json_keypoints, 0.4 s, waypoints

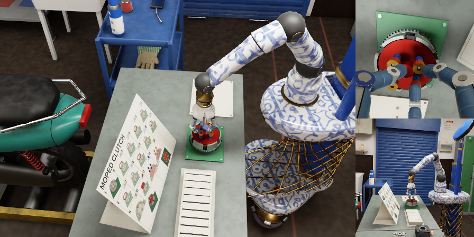R 515 120 121, -1 0 -100, 79 -61 -1, 26, tips 0 -21 147, 18 10 146, -18 11 147. Base. Camera 735 972 1212, -9 -64 -76, -99 15 -1
{"arm": {"points": [516.2, 120.9, 241.2, 496.6, 134.4, 121.4, 533.1, 106.3, 121.1], "thumb": [0.0, -21.3, 146.5], "index": [17.9, 10.4, 146.3], "middle": [-18.1, 10.9, 146.6]}, "base": [0.0, 0.0, 0.000]}

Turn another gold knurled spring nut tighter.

{"arm": {"points": [522.0, 124.6, 226.5, 498.1, 123.3, 106.7, 544.2, 124.5, 106.3], "thumb": [0.0, -21.4, 146.5], "index": [18.2, 10.5, 146.4], "middle": [-18.1, 11.1, 146.8]}, "base": [0.1, 0.0, 0.000]}
